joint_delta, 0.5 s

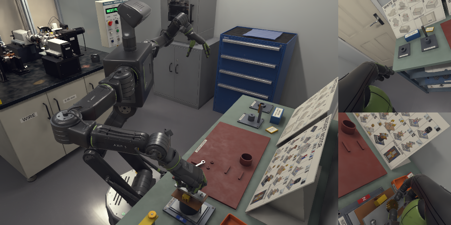R joints 93 107 -98 106 91 -48 -3, 358 -531 119, -1 2 -100, 100 2 -1, 8, tips 18 30 106, 18 63 108, 6 45 63, -10 43 56, -22 41 51. L joints 68 80 -25 137 89 -101 52, 330 304 306, 0 0 -100, -100 0 0, 96, tips 15 12 123, 21 -106 124, 4 -106 125, -13 -107 122, -28 -104 102. Torso joints 439. Base. Camera 376 -1083 775, -13 84 -53, 99 15 -1

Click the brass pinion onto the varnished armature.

R496499500500499494501492t503523488i505478486m500500500r500500500l500501499 L503497500499500496501500t500500500 B500500500
